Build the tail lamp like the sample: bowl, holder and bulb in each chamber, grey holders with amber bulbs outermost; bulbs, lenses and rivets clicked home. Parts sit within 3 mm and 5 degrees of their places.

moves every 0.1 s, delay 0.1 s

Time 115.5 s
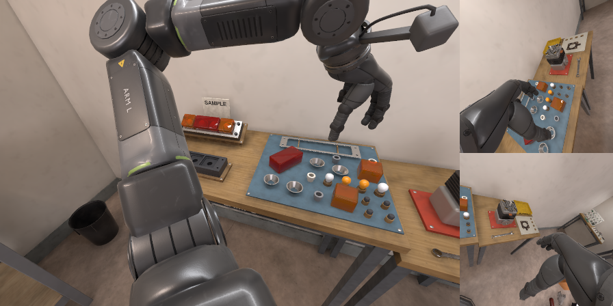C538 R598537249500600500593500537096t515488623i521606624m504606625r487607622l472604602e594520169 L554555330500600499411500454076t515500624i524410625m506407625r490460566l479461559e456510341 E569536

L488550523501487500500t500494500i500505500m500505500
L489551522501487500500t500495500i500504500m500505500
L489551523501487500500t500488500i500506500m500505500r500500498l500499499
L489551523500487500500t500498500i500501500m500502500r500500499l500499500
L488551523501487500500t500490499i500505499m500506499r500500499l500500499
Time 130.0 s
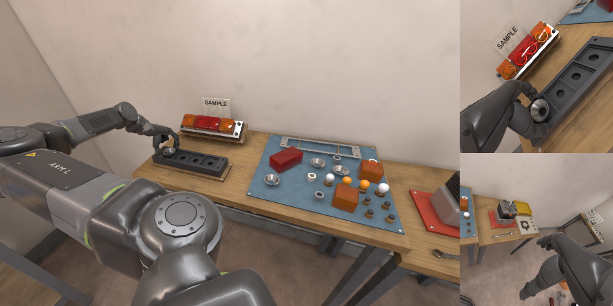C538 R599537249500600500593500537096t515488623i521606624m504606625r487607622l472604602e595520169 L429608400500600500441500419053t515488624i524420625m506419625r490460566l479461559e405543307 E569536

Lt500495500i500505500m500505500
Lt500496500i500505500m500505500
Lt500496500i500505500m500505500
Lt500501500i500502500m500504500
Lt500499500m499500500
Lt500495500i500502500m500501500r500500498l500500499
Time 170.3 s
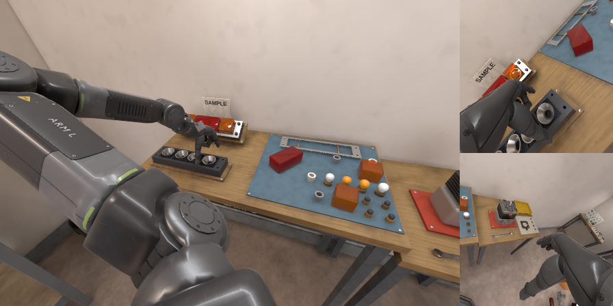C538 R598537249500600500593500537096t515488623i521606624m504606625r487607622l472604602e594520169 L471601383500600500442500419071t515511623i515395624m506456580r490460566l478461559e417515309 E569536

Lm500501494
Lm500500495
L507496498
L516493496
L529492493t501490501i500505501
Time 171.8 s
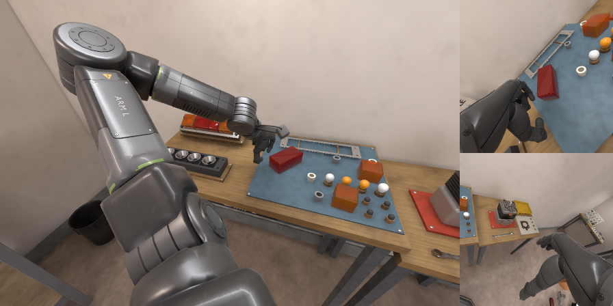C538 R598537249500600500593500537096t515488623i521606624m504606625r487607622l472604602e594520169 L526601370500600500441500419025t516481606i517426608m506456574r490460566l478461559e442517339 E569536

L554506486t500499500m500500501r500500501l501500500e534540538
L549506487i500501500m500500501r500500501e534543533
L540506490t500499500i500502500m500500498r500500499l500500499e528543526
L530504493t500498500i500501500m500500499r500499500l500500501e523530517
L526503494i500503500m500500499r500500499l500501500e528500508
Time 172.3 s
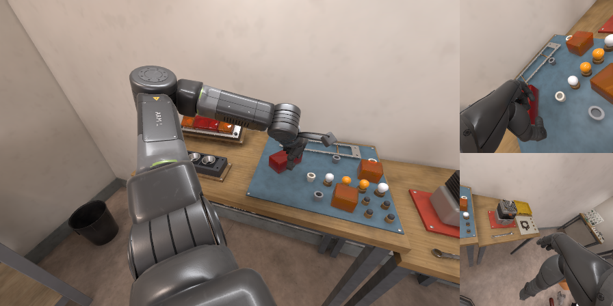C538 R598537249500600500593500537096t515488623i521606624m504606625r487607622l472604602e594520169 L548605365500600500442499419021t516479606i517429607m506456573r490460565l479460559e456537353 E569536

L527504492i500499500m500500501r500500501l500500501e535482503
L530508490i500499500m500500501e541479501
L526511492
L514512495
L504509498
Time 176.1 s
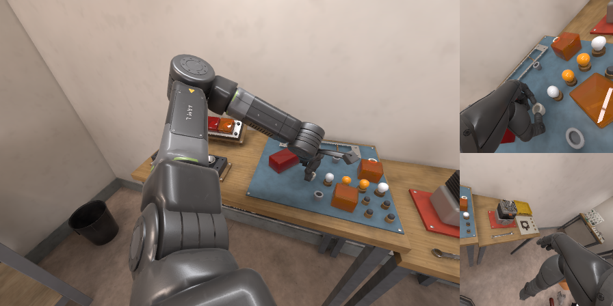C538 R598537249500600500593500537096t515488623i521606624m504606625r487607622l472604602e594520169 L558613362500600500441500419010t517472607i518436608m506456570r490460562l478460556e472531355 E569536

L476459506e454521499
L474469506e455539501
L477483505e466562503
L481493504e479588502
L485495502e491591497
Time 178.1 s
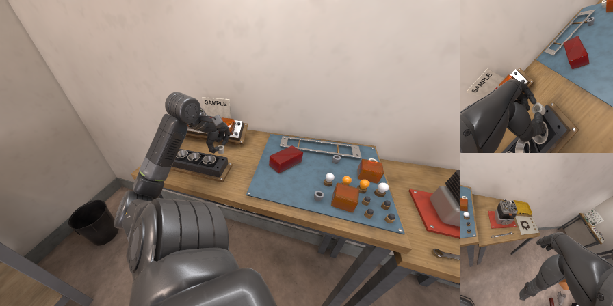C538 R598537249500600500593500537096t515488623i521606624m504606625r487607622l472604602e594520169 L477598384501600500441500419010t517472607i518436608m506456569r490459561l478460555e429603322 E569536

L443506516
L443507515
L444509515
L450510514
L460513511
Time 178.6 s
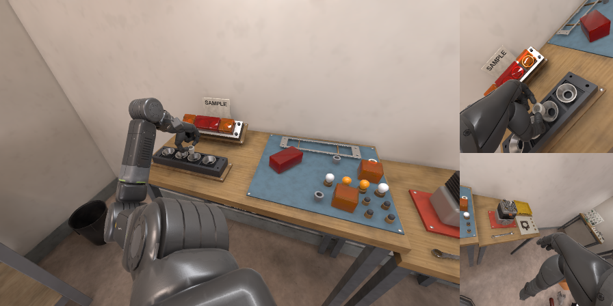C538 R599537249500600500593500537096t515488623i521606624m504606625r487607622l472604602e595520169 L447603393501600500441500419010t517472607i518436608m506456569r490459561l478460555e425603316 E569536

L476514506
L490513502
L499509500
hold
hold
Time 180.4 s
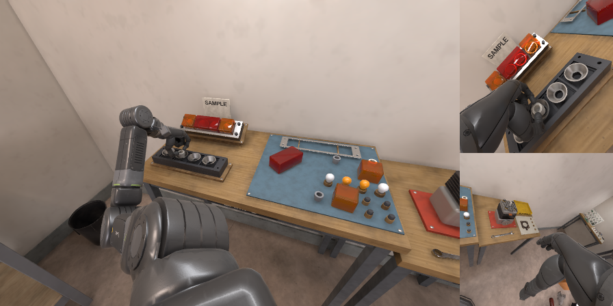C538 R599537249500600500593500537096t515488623i521606624m504606625r487607622l472604602e595520169 L443608394500600500442500419010t517472607i518436608m506456569r490459561l478460555e424604314 E569536

L501500500499500495500
L501502500499500496500
L501503499
L501504499
L501503499t500499499
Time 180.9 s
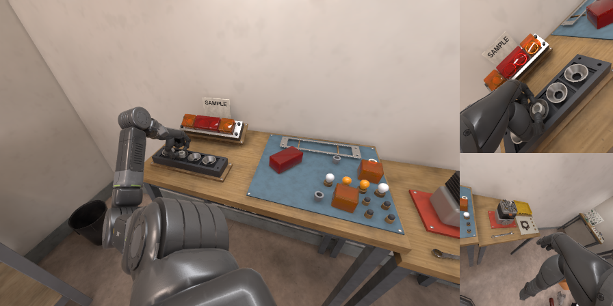C538 R599537249500600500593500537096t515488623i521606624m504606625r487607622l472604602e595520169 L443610394505600499442502419010t517472607i518436608m506456569r490459561l478460555e425605314 E569536

L501502499i500501500
Lt500501500i500499500
Lt500502500i500498500
Lt500503500i500498500
Lt499503500i499496500m500500502r500500502l500500501
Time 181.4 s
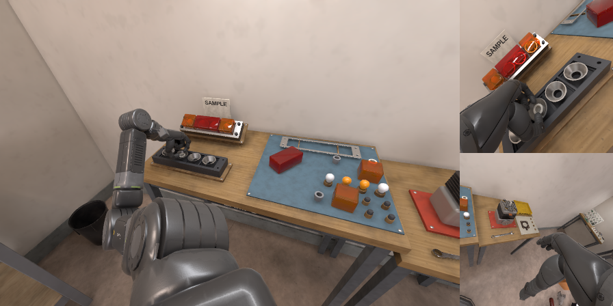C538 R599537249500600500593500537096t515488623i521606624m504606625r487607622l472604602e595520169 L443610394505600499442502419013t518473607i517434608m506456569r490459561l478460555e425606313 E569536

Lm500500503l500500502
hold
Lt500501500l500501501
hold
L501498500
L501496500
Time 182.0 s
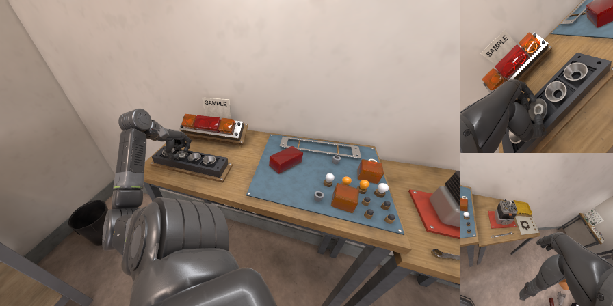C538 R599537249500600500593500537096t515488623i521606624m504606625r487607622l472604602e595520169 L443610394505600499442502419016t517476606i517431608m506456572r490459563l478460557e425606313 E569536

L501495500m500500501r500501501l501500501
L501496499m500500502r500500502
Ll501500501
Lr500500502l500500501
Lm500500501
Ll500500501
L504494498
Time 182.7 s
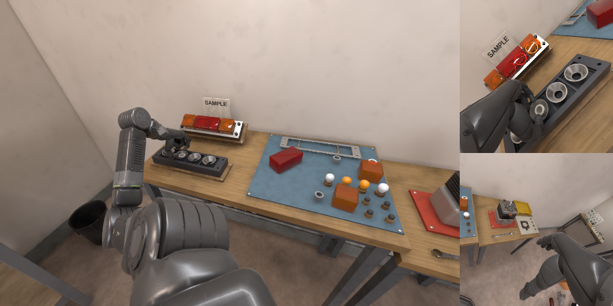C538 R599537249500600500593500537096t515488623i521606624m504606625r487607622l472604602e595520169 L443609394505600499442502419016t517476606i517431608m506457574r491460566l479461559e425605314 E569536

L509487496
L521483491t500502500i500497499
L538486483
L550491477
L555495475500500501500
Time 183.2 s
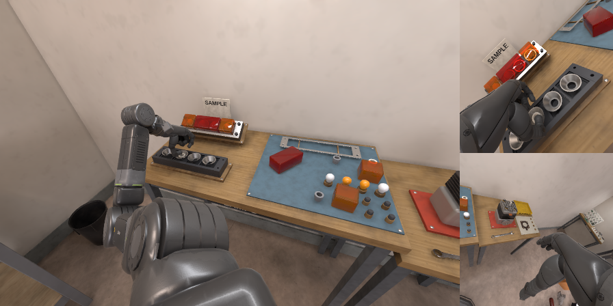C538 R599537249500600500593500537096t515488623i521606624m504606625r487607622l472604602e595520169 L453604389505600499442502419019t517477606i517429607m506457574r491460566l479461559e427607314 E569536

L555496475
L555497475
L554497475500500500500e497495503
L554498475e495490507
L555499475
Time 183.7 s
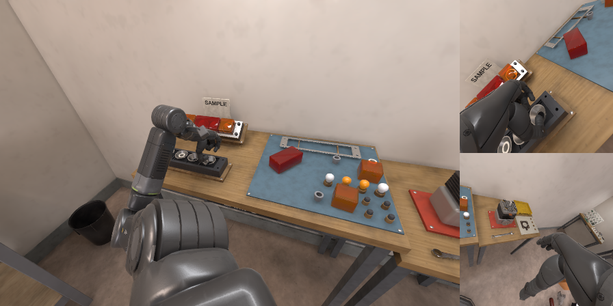C538 R598537249500600500593500537096t515488623i521606624m504606625r487607622l472604602e594520169 L480603377503600499442501419020t517477606i517428607m506457574r491460566l479461559e427607315 E569536

L555499475500500500500
L555499475
L555500475500500501500
L554500475
L554500475
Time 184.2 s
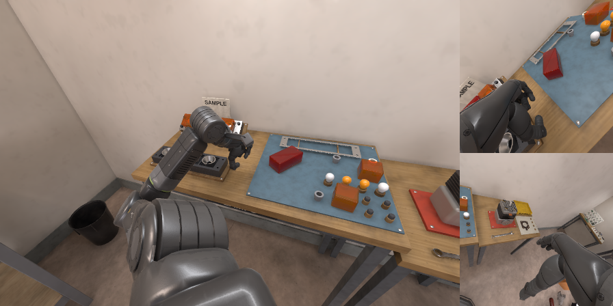C538 R598537249500600500593500537096t515488623i521606624m504606625r487607622l472604602e594520169 L507603365502600499442501419020t517477606i517428607m506457574r491460566l479461559e433601328 E569536

L554501475
L554501475500500500500
L551501475e528453541
L548501477500501500500
L544502479
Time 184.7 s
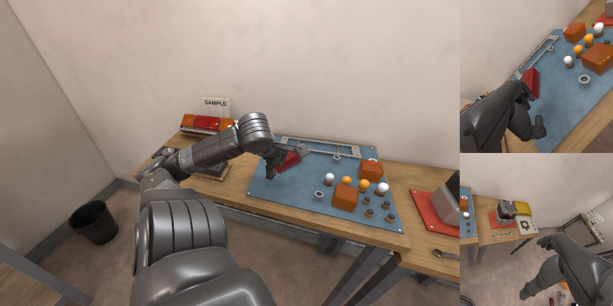C538 R598537249500600500593500537096t515488623i521606624m504606625r487607622l472604602e594520169 L533604353501600500442500419020t517477606i517428607m506457574r491460566l479461559e446581348 E569536

L537502483500500500500
L528502487e533397515
L525501489e537410504
L526502486e542438499
L529504486e546455497
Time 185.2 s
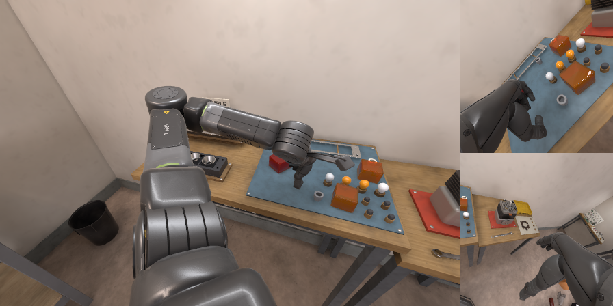C538 R598537249500600500593500537096t515488623i521606624m504606625r487607622l472604602e594520169 L548606347500600500442500419020t517477606i517428607m506457574r491460566l479461559e464537356 E569536

L529507486500500500500e550467495
L521509489
L511509493
L502506498
hold
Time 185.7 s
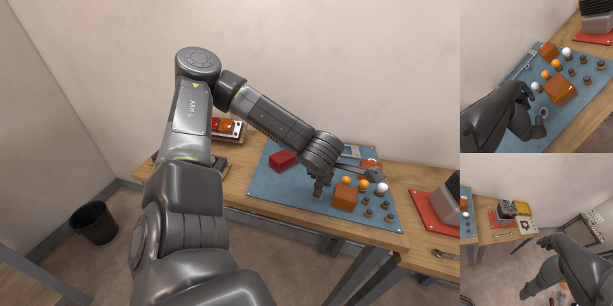C538 R598537249500600500593500537096t515488623i521606624m504606625r487607622l472604602e593520169 L558610342500600500442500419020t517477606i517428607m506457574r491460566l479461559e479528354 E569536

hold
hold
L500499498
L500502498
L499509498
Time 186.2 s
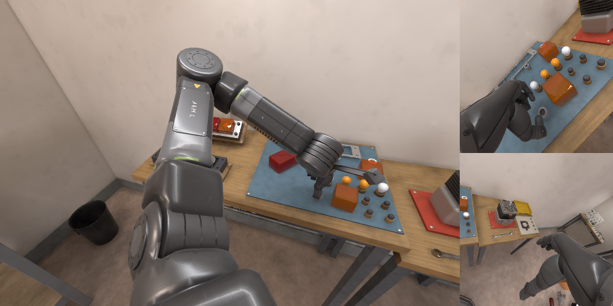C538 R598537249500600500593500537096t515488623i521606624m504606625r487607622l472604602e594520169 L558611342500600500442500419020t517477606i517428607m506457574r491460566l479461559e480529354 E569536

L498514498
L498514499
L499510499
L500505499
hold
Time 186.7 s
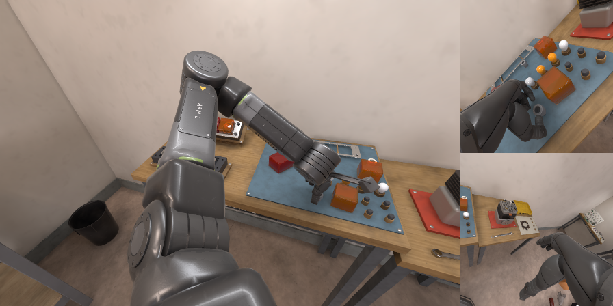C538 R598537249500600500593500537096t515488623i521606624m504606625r487607622l472604602e594520169 L558617342500600500441500419020t517477606i517428607m506457574r491460566l479461559e482530355 E569536

hold
L499499499t500498500i500501500
Lt500495500i500505500
hold
Li500505500
Li500505500
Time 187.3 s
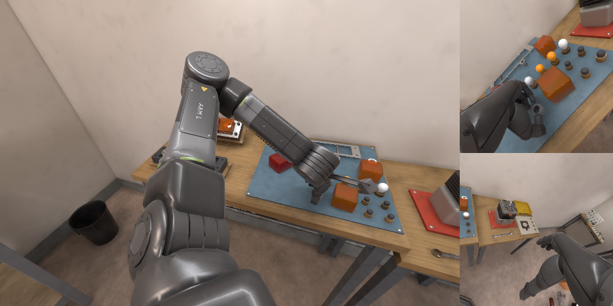C538 R598537249500600500593500537096t515488623i521606624m504606625r487607622l472604602e594520169 L558617342500600500442500419013t517473607i517432607m506457574r491460566l479461559e482531355 E569536

Lt500499500
Lt501498500i501505500
Lt500501500i500501500
Lt500499499i500502499m500500498r500500498l500500499
L492494502i500501499m500500497r500500497l500500498
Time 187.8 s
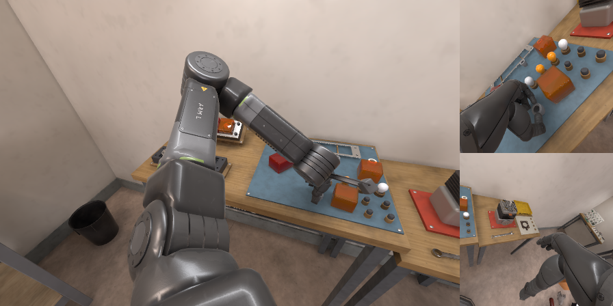C538 R598537249500600500593500537096t515488623i521606624m504606625r487607622l472604602e594520169 L558617342500600500441500419011t517473607i518436608m506457574r491460566l479461559e482531355 E569536

L484489507t500497499i500503499m500500497l500500497
L479488509m500500497r499500497
L478490509m500500497l500499498
L479493508r500499498
L481493508
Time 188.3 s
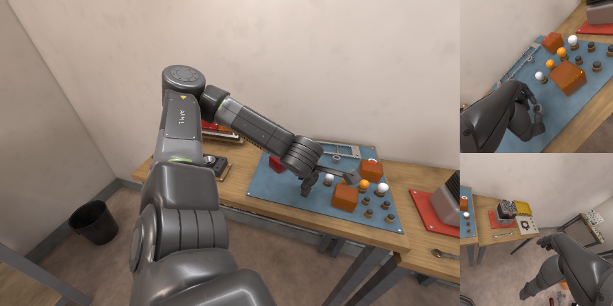C538 R598537249500600500593500537096t515488623i521606624m504606625r487607622l472604602e594520169 L549613346500600500442500419010t517472607i518436608m506456569r490459561l478460556e465539356 E569536

L481494508
L481494508e462591492
L478494509e467602482
L471494512e471585473
L468494514e473558471
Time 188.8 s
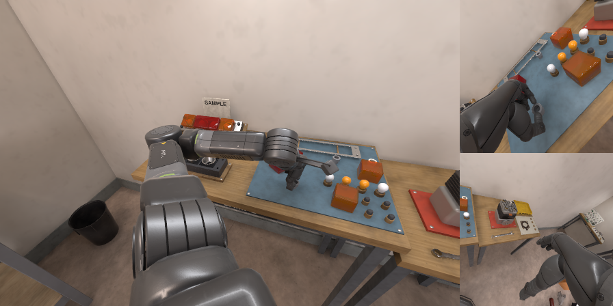C538 R598537249500600500593500537096t515488623i521606624m504606625r487607622l472604602e594520169 L538610351501600500441500419010t517472607i518436608m506457568r490459561l478460556e448578350 E569536

L463493517e472545468
L455491521e469540463
L446491525
L444491526
L445492526
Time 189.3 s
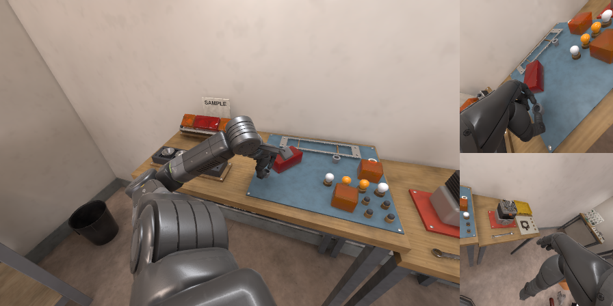C538 R598537249500600500593500537096t515488623i521606624m504606625r487607622l472604602e594520169 L512606363501600500442500419010t517472607i518436608m506457568r490459561l478460556e434598331 E569536

L446492525
L446493526
L446493526
L446495526
L446497526
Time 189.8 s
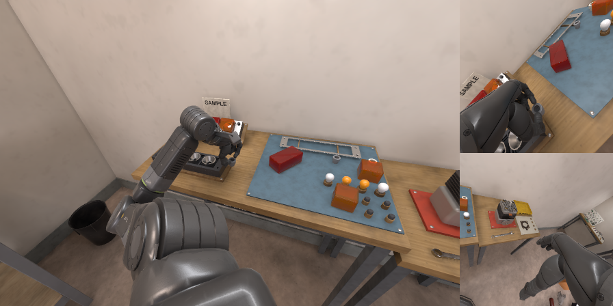C538 R598537249500600500593500537096t515488623i521606624m504606625r487607622l472604602e594520169 L488604375501600500442500419010t517472607i518436608m506457568r490459561l478460556e427604318 E569536

L452501523
L462505518
L477509511
L491511504
L499508500
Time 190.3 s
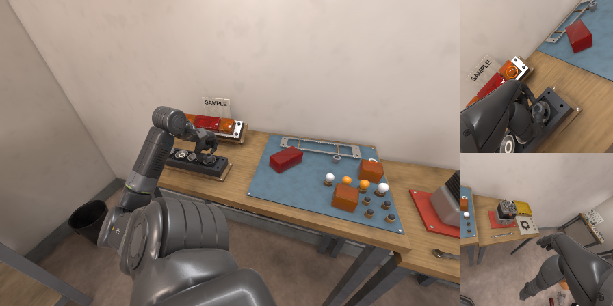C538 R598537249500600500593500537096t515488623i521606624m504606625r487607622l472604602e595520169 L471607383500600500442500419010t517472607i518436608m506457568r490459561l478460556e424606312 E569536

hold
hold
hold
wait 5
L500500499500500493500
L500500499499500488500
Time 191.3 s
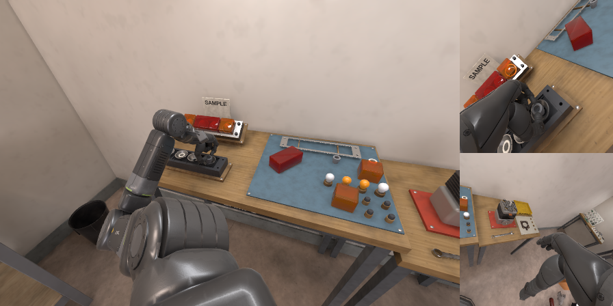C538 R598537249500600500593500537096t515488623i521606624m504606625r487607622l472604602e594520169 L471608383503600500442502419010t517472607i518436608m506457568r490459561l478460556e424607311 E569536

L500502499499500490500
L501503499
L501504499
L501503499t500499499i501503499
Li500501500
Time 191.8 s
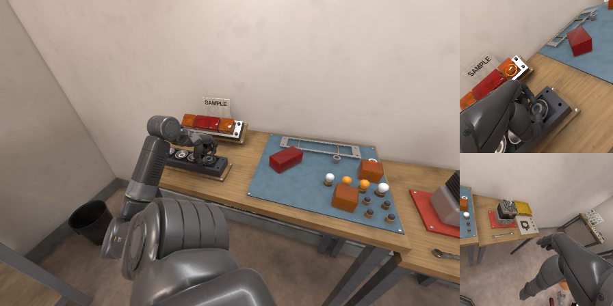C538 R598537249500600500593500537096t515488623i521606624m504606625r487607622l472604602e594520169 L472610383512599499442506419010t517472607i518436608m506457568r490459561l478460556e426610308 E569536

Lt500501500i500499500
Lt500502500i500498500
Lt500503500
Lt499504500i499495500m500500502r500500501l500500501
hold
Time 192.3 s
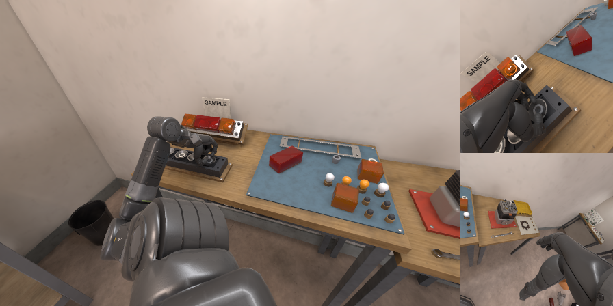C538 R598537249500600500593500537096t515488623i521606624m504606625r487607622l472604602e594520169 L472610383512599499442506419013t517474607i518434608m506457568r490459561l478460556e426610308 E569536

L501500500m500500501
hold
L501499499
hold
L501497499
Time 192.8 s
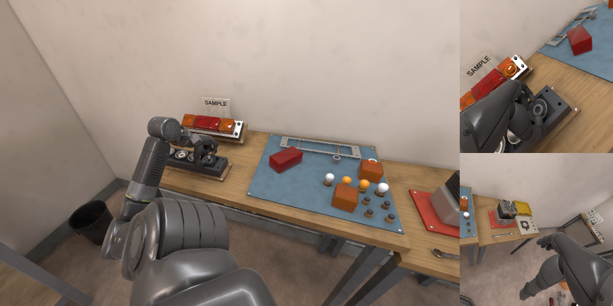C538 R598537249500600500593500537096t515488623i521606624m504606625r487607622l472604602e594520169 L472610383512599499442506419018t516476606i517430608m506457570r490459562l478460556e426610308 E569536

L501495500
hold
Lt500499500i500501500m500500502r500500502l500500501
Lm500500503l501501502
Lm500500503l501501503
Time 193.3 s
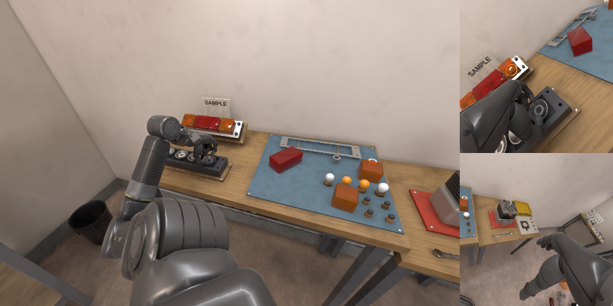C538 R598537249500600500593500537096t515488623i521606624m504606625r487607622l472604602e594520169 L472609383512599499442506419017t516476607i517431608m506457572r490459563l478460557e426610309 E569536

Lm500500502r500500502
L504494499m500500502
L509487499r500501501
L524483499t500502500i500497500r500501501
L542486499
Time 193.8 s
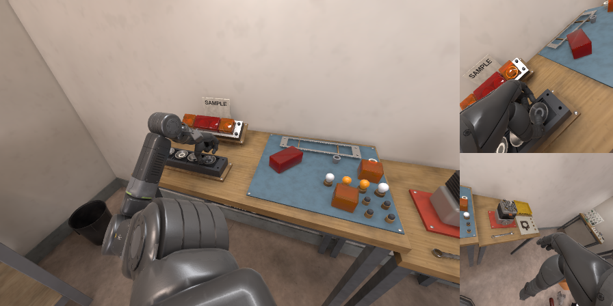C538 R598537249500600500593500537096t515488623i521606624m504606625r487607622l472604602e595520169 L475605383512599499442506419017t516476607i517431608m506457574r490460565l479461560e427608312 E569536

L556491500500500501500i500498499e509488528
L562494500500500502500
L563496499
L562497499501500501500
L561498499501500501500
